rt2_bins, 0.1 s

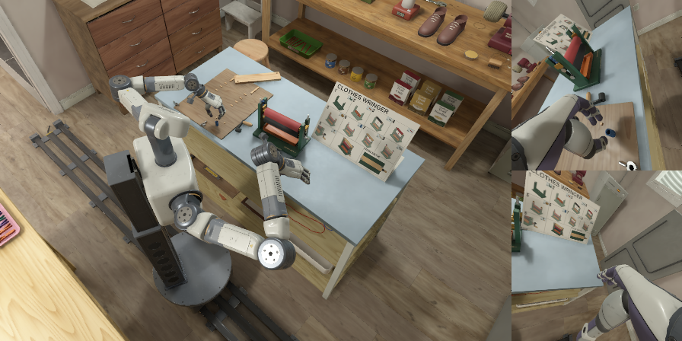R 462 -193 1151, 0 0 -100, 99 -17 0, 96, tips 15 -12 123, 21 106 124, 4 106 125, -13 107 122, -28 104 102. L 353 448 923, 0 0 -100, -85 52 0, 28, tips 15 -25 124, 24 -68 125, 6 -68 125, -10 -41 66, -21 -39 59. Base. Camera 55 -871 2293, 21 54 -81, 93 -37 0

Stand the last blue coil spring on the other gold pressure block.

0 128 128 128 128 128 128 0 128 128 128 128 128 128 128 128 128 128 128 128 128 128 128 129 129 122 128 128 124 181 128 128 128 128 128 128 128 128 128 128 128 128 128 128 128 128 128 128
